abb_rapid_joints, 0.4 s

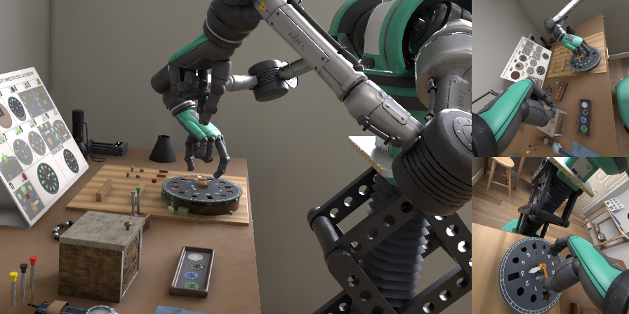R joints 57 32 -61 86 95 -104 -103, 399 -106 876, 0 1 -100, -90 44 0, 54, tips 15 14 124, 23 82 125, 6 85 125, -10 40 66, -21 39 60. L joints 26 58 -1 124 87 -89 -15, 402 234 1062, 0 0 -100, -57 82 0, 0, tips 14 -41 123, 18 -52 126, 6 -44 68, -10 -42 60, -21 -40 54. Torso joints 291. Base. Camera 386 1011 1206, -5 -97 -26, -99 3 10
T_ROB_R: MoveAbsJ [57.1,32.4,-61.1,86.5,95.0,-103.7,-103.3], vmax, fine, tool0;
T_ROB_R: g_MoveTo 54.5;
T_ROB_R: Set_thumb [15.0,14.5,124.1];
T_ROB_R: Set_index [23.3,82.4,125.5];
T_ROB_R: Set_middle [6.3,85.4,125.3];
T_ROB_R: Set_ring [-10.0,40.0,66.0];
T_ROB_R: Set_little [-21.2,38.8,59.6];
T_ROB_L: MoveAbsJ [26.1,57.9,-1.4,124.3,86.5,-89.2,-15.4], vmax, fine, tool0;
T_ROB_L: g_MoveTo 0.0;
T_ROB_L: Set_thumb [14.0,-40.7,122.6];
T_ROB_L: Set_index [17.8,-51.6,125.7];
T_ROB_L: Set_middle [6.3,-43.7,68.3];
T_ROB_L: Set_ring [-10.1,-41.7,60.3];
T_ROB_L: Set_little [-21.1,-40.2,54.4];
Set_torso [290.7];
Set_base [0.0,0.0,0.0];

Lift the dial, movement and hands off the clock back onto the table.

T_ROB_R: MoveAbsJ [56.2,32.0,-61.7,85.1,93.8,-102.7,-104.8], vmax, fine, tool0;
T_ROB_R: g_MoveTo 37.2;
T_ROB_R: Set_thumb [15.0,20.1,124.2];
T_ROB_R: Set_index [23.3,71.7,125.6];
T_ROB_R: Set_middle [6.3,73.0,125.4];
T_ROB_R: Set_ring [-10.0,40.3,66.4];
T_ROB_R: Set_little [-21.0,38.8,59.7];
T_ROB_L: Set_thumb [15.0,-43.5,121.7];
T_ROB_L: Set_index [18.5,-49.1,125.5];
T_ROB_L: Set_middle [6.3,-43.7,67.5];
T_ROB_L: Set_ring [-10.2,-41.7,60.2];
T_ROB_L: Set_little [-21.1,-40.0,54.0];
Set_base [0.0,-0.1,0.0];
